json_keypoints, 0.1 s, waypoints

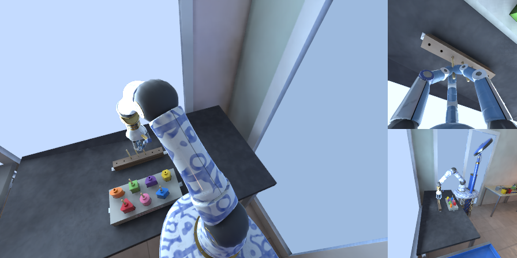R 557 132 125, 0 0 -100, 10 100 0, 0, tips 0 -6 146, 9 5 146, -7 3 146. Base. Camera 10 116 801, 59 -30 -75, -45 -89 0
{"arm": {"points": [557.3, 132.2, 244.6, 555.8, 122.3, 124.6, 557.8, 142.2, 124.6], "thumb": [0.0, -6.1, 146.0], "index": [8.9, 4.7, 146.1], "middle": [-7.1, 3.3, 146.1]}, "base": [0.0, 0.0, 0.000]}

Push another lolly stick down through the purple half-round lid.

{"arm": {"points": [552.9, 132.6, 297.7, 551.4, 122.3, 177.7, 553.4, 142.9, 177.7], "thumb": [0.0, 2.0, 141.7], "index": [-2.6, -1.8, 139.7], "middle": [3.9, -1.7, 140.1]}, "base": [0.6, 0.0, 0.000]}
